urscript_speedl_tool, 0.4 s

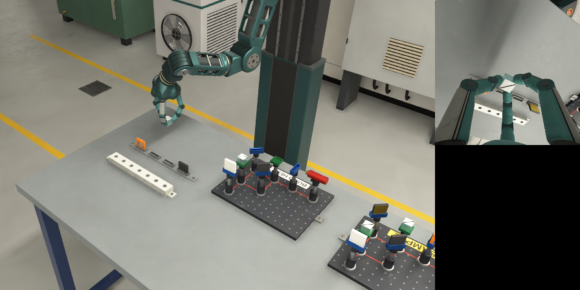R -156 816 1277, 0 100 0, 75 0 -66, 23, tips 0 -18 152, 18 11 152, -18 10 152. Base. Camera 1768, 1 59 81, 100 -2 0

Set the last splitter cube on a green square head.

speedl(in_tool([0.035, 0.058, -0.032, 0.04, -0.14, 0.63]), a=5)
rq_move(241)
set_thumb([0.000, 0.000, 0.000])
set_index([0.000, 0.000, 0.000])
set_middle([0.000, 0.000, 0.000])
set_base([0.000, 0.000, 0.000])
